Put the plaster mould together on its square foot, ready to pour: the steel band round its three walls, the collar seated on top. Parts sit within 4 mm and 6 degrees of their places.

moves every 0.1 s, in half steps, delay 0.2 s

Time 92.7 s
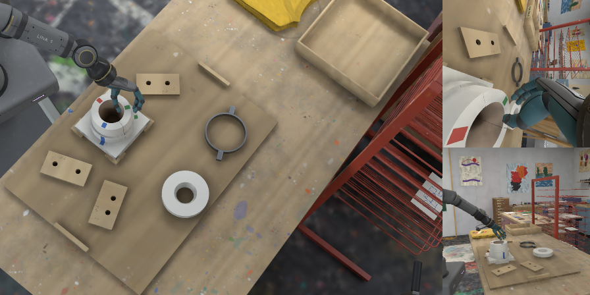C569 R483923429505582443598505517031t512518604i518561606m503561605e385847457

hold
R499498499
hold
B500501500
B498506500
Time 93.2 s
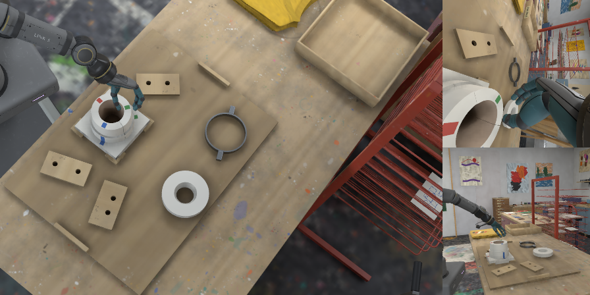C569 R483919429505582443598505517031t512518604i518561606m504561605e384847457

B495517500
B492529500
B489541500
B486550500
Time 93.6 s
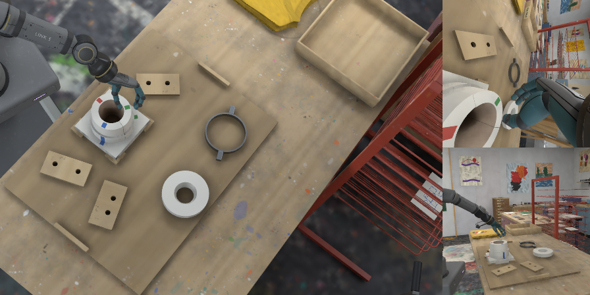C569 R485919431505582443598505517031t512518604i518561606m504561605e386847459

B483558499
B482562499
B482565500
B482564500
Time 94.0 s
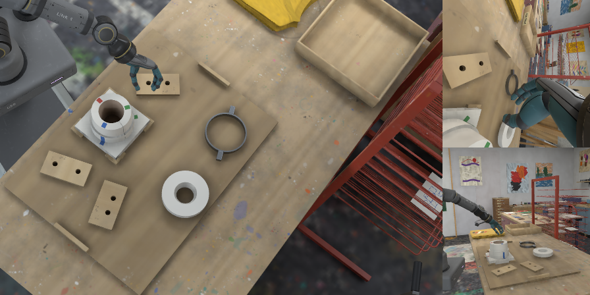C569 R498919447505582443598505517031t512518604i518561606m504561605e398847475

B483561500
B484555499
B487547500
B489538500
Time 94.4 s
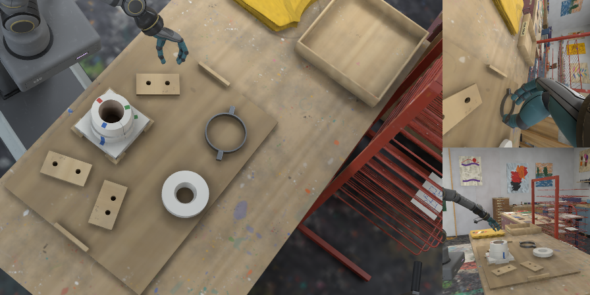C569 R515919469505582443598505517031t512518604i518561606m504561605e416847496

B493526500
B496514500
hold
hold
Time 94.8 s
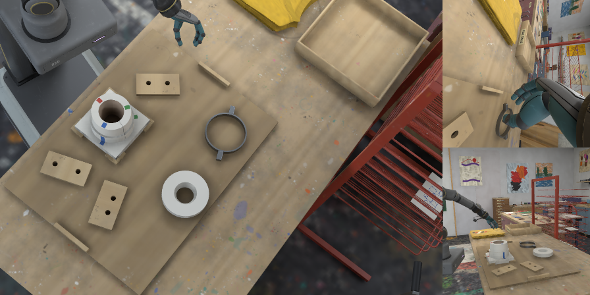C569 R526919483505582443598505517031t512518604i518561606m504561605e426847510

hold
hold
hold
hold
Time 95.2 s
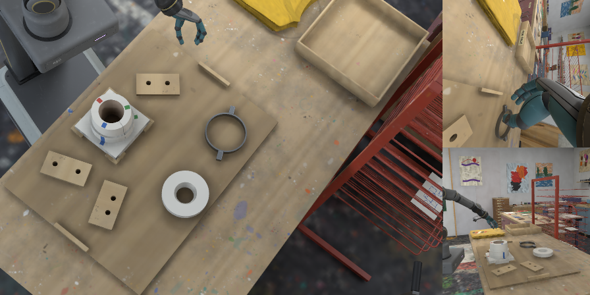C569 R526919483505582443598505517031t512518604i518561606m504561605e427847511

hold
Rt500499500i499501500m500499500
Rt500492501i498509501m500490494
Rt500482501i497519500m500481481
Rt501477500i496522499m501478466
Rt500478498i496519497m502486466
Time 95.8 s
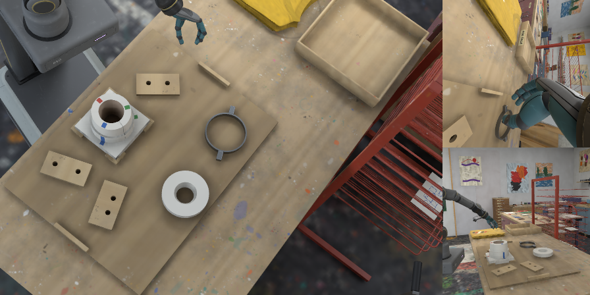C569 R526919483505582443598505517034t512514605i517566606m504556602e427847511

Rm501495478
Rm500498491
Rm500499495
Ri500501500
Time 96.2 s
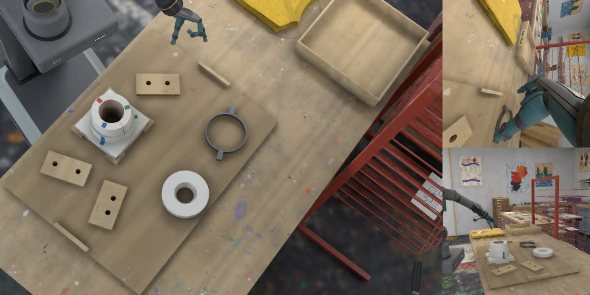C569 R526919483505582443598505517059t512491604i513588604m505537566e427847511

hold
Rt500501500i500498501
R504502493500502500500t500506501i500488501
R513508485497504500500t500511501i500489501
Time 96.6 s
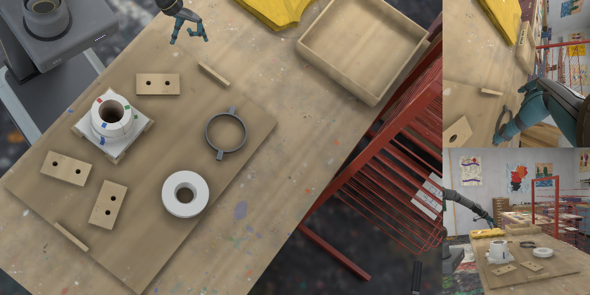C569 R526919483505582443598505517061t512489603i513589604m505536563e427847511

R531516465493510498500t500515501i500489500
R550528445490516498500t500513500i500490500
R569538427487522495500t500512500i500487500
R580546413485526495500t500513500i500487500
